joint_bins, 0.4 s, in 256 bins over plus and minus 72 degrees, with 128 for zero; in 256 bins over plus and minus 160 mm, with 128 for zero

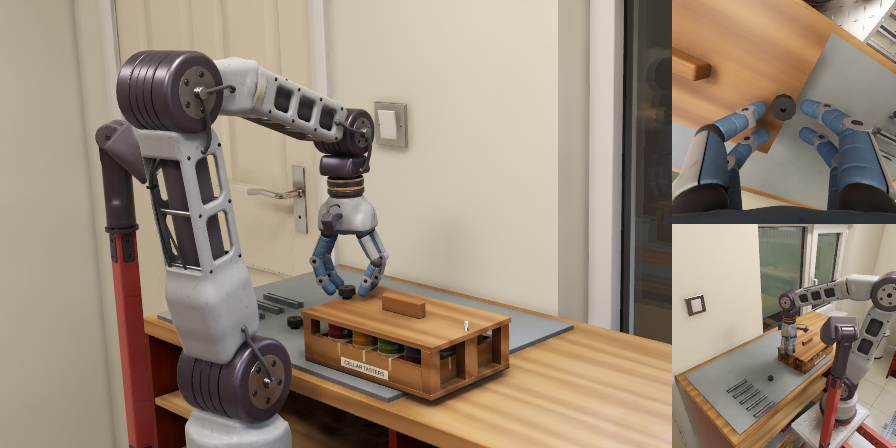R joints -16 -17 129 0 68 -107, 589 78 110, 0 0 -100, -56 83 -1, 37, tips 18 -27 147, 18 26 146, -18 26 147, -18 -26 147. Torso joints 246. Base. Camera -418 -1314 601, 56 80 -22, 81 -58 -5

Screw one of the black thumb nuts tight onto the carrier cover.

124 125 130 128 128 48 76 128 128 128 128 128 128 128 128 128 128 128 128 128 128 128 128
